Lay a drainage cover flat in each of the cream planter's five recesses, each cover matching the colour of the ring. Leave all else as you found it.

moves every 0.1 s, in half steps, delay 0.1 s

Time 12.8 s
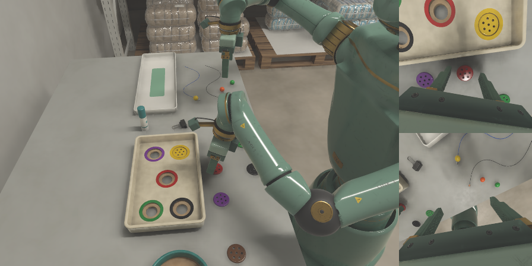C544 R522624463499600500520501598110e567582518 L507656381480598506528500596064e557625322

R502540499e489552504 Le474512490
R503538501e489552504 Le474512490
R503536501e489550504 L500500500e476510491
R502532499e489544504 Le479506492
R504526499e490538503 Le483506493
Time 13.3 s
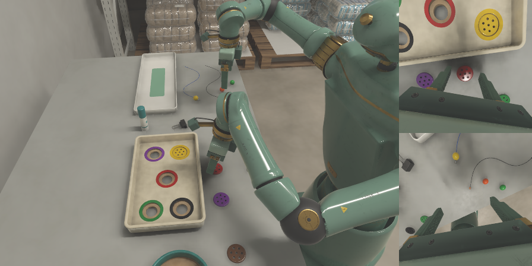C544 R521636463499600500520501598110e564596520 L507656381480598506528500596064e550628319

R502520499e492532502 L502500499e486506494
R503516501e494526502 Le490504495
R503512501e496518501 L500502500
Re498512501
hold
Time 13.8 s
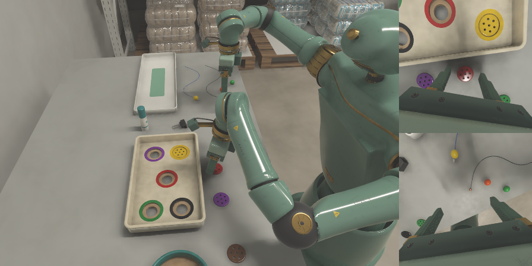C544 R522641463499600499520501598110e563604521 L507656381480598506528500596064e547629318

hold
hold
L504512501
L507522502502498499500
L506526500
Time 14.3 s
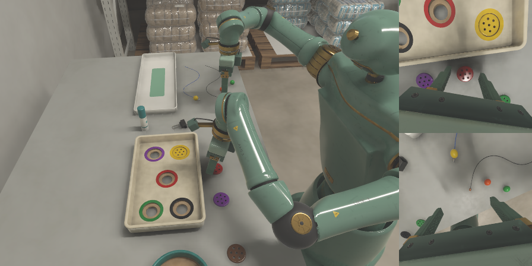C544 R522642463500600499520501598110e563605521 L507657381480598506528500596064e547630318

L504522501500500500496
L503518501
L501510502
L500504500
L502502499500500500494
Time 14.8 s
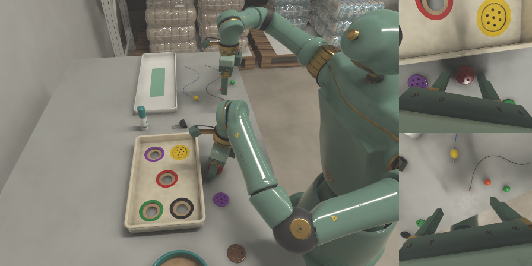C544 R522642463500600499520501598110e563605521 L508662381480598506527500596060e547634317

hold
L502502499500500500478
hold
hold
hold
hold
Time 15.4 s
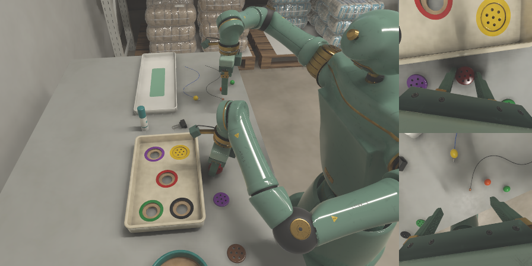C544 R522642463500600499520501598110e563605521 L508662381480598506527499596043e548634317

hold
L501486497
L497466497
R502498499 L486436494e491452505
L470420491e489442512
L440432481e490456522
L409460472500498500500e491480537
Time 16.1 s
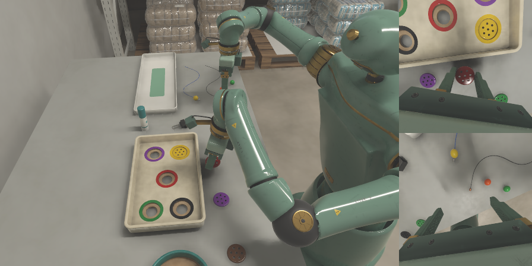C544 R522642463500600500520501598110e562605521 L505651380480598506528499596043e546625318

L395484466e490498549
L393498467
L404516470
L420530473497500503500
L448536481
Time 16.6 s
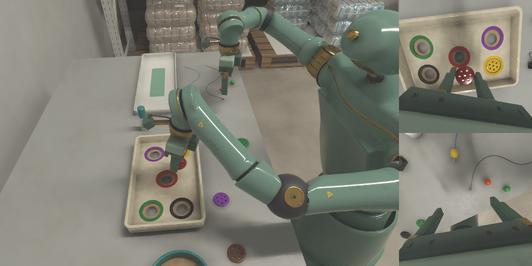C544 R522642463500600500520500598110e562605521 L482646373482598507527498596043e544622331

L474534491
L491526497
L497516499
hold
L502502499
